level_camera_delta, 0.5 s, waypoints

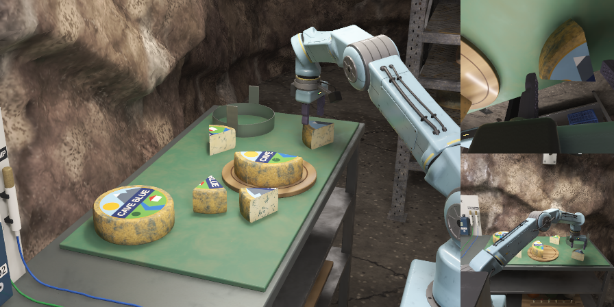R 194 638 1663, 0 100 1, 57 0 82, 72. Camera 733, 0 40 91, 100 1 0

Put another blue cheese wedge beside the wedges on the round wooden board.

R503536502499505501500
